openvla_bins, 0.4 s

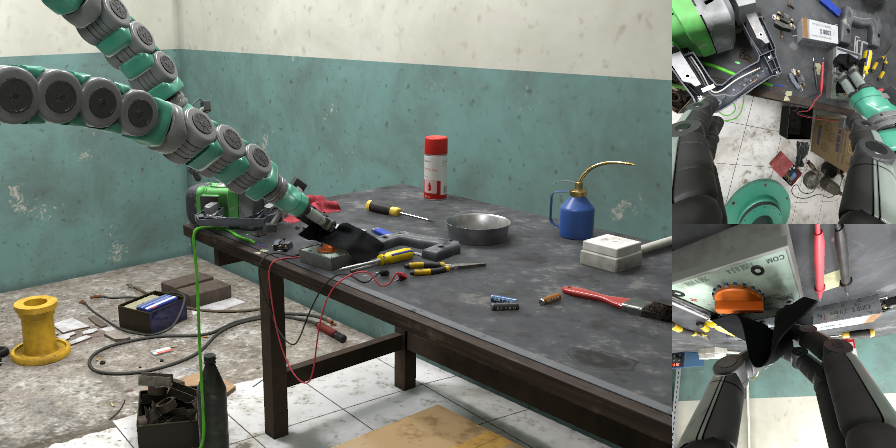R -18 5 1809, 68 48 56, -50 -25 83, 0, tips 0 -6 146, 12 6 148, -12 -2 146. L -265 -130 1863, 53 79 29, 65 -17 -74, 126, tips 0 76 145, 12 -74 147, -12 -74 147. Camera 530, -1 -97 -25

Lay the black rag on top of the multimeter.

125 130 131 128 128 128 0 128 128 128 128 128 128 128 128 128 128 128 128 128 128 128 254 128 128 128 128 128 128 128 128 128
